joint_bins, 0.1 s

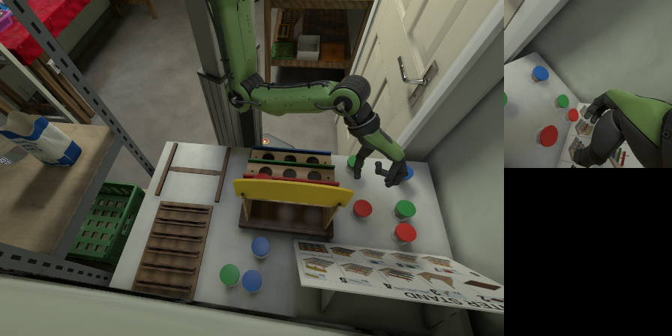R joints 6 9 111 -72 -24, 528 -242 196, 17 -40 -90, 95 32 4, 56, tips 15 11 124, 24 82 125, 7 82 125, -10 40 66. Torso joints 861. Base. Camera 473 -637 741, -33 40 -85, 82 57 -6

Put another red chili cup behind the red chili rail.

128 127 116 138 121 149 128 128 128 128 128 128 128 128 128 128 128 128 128 128 128 128
